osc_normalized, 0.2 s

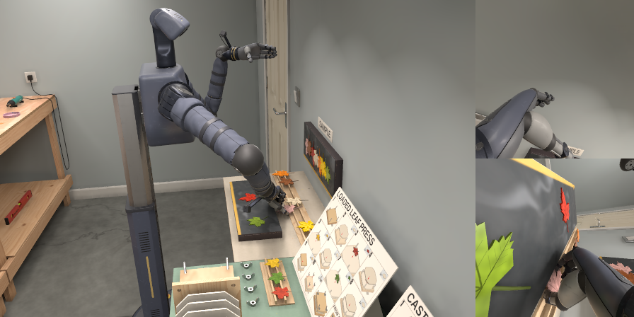R 449 -147 16, 64 2 -77, -9 100 -4, 25, tips 15 18 124, 15 73 125, 6 44 71, -10 40 63, -22 40 57. L 463 224 579, 28 -94 -21, -93 -20 -32, 96, tips 15 12 123, 21 -106 124, 4 -106 125, -13 -107 122, -28 -104 102. Camera 45 -1626 857, 14 92 -37, 98 -17 -5

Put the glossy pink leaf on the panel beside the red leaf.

[0.001, 0.000, 0.006, 0.000, 0.000, 0.000, 0.79, 0.000, 0.000, 0.000, 0.000, 0.000, 0.000, 0.000, 0.000, 0.000, 0.000, 0.000, 0.000, 0.000, 0.000, 0.000, 0.000, 0.000, 0.000, 0.000, 0.000, 0.000, -1.00, 0.000, 0.000, 0.000, 0.000, 0.000, 0.000, 0.000, 0.000, 0.000, 0.000, 0.000, 0.000, 0.000, 0.000, 0.000]
